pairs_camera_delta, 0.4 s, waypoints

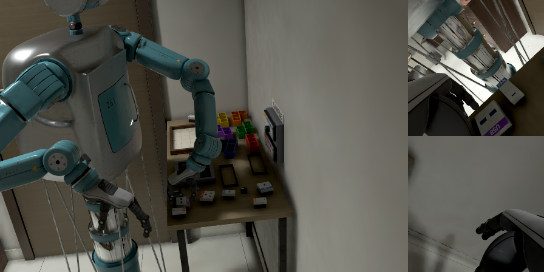R -190 218 987, 8 90 43, 97 2 -23, 96, tips 15 -12 123, 21 106 124, 4 106 125. L -74 215 1419, 10 90 42, 99 -12 3, 34, tips 15 -13 124, 16 -81 126, 6 -44 74. Base. Camera 841, -8 -90 -43

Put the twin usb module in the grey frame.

R: position x=+0 y=+0 z=+0 | L: position x=+1 y=+12 z=+5 rotation rx=+0.0 ry=+0.1 rz=-0.1 grip=+1 thumb thumb_x=+0 thumb_y=+0 thumb_z=+1 index index_x=+0 index_y=+0 index_z=+0 middle middle_x=+0 middle_y=+0 middle_z=+0
